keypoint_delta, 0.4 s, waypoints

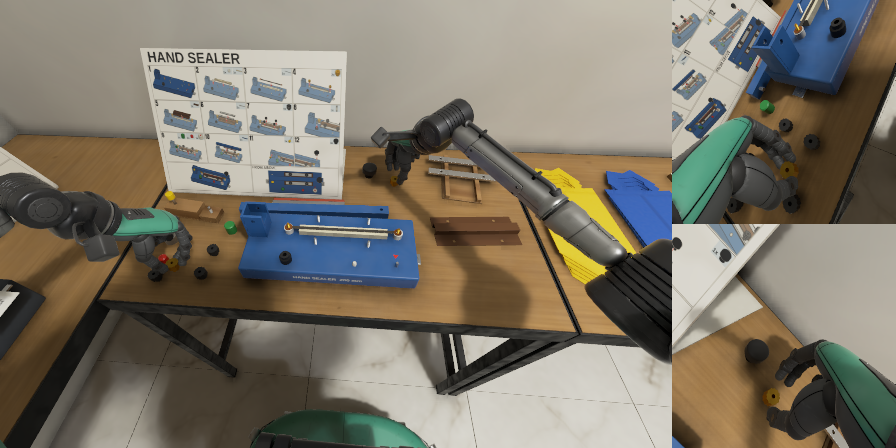R 138 454 507, 0 100 1, -19 -1 98, 33, tips 15 23 124, 24 71 125, 6 71 125, -10 40 66, -21 39 59. L -309 452 268, -12 98 -17, -58 -20 -79, 14, tips 14 -31 124, 24 -60 126, 7 -61 125, -9 -40 60, -20 -39 54. Base. Head 4 43. Camera 495, -1 79 62, 100 1 0

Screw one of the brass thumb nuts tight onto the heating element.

R500500500501500496499500504t500500500m500500500r500500500l500500500 L501489501509504511493498489t502485495i498510497m500507497r499499496l500499498 B500500500
